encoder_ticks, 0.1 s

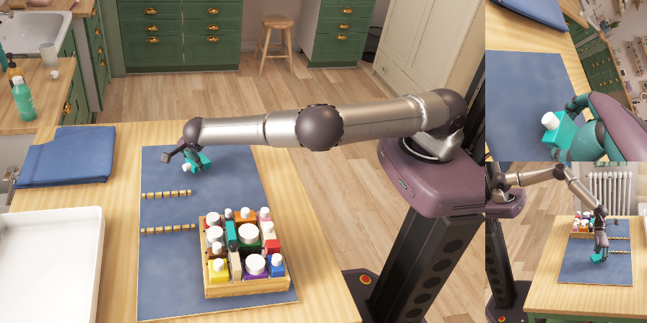R joints -13 85 -58 61 25 43 42, 638 -260 60, -31 -15 -94, 44 -90 0, 52, tips 15 14 124, 24 81 125, 7 81 125, -10 40 58, -21 39 53. Torso joints 810. Base. Camera 707 745 872, -17 -76 -63, -98 17 6
1900,3015,1383,2743,2332,2542,2529,52,15,14,124,24,81,125,7,81,125,-10,40,58,-21,39,53,810,0,0,2048

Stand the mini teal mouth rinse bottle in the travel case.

1909,2926,1447,2863,2390,2387,2433,37,17,33,121,23,70,124,6,72,123,-10,40,57,-21,40,51,811,0,0,2048
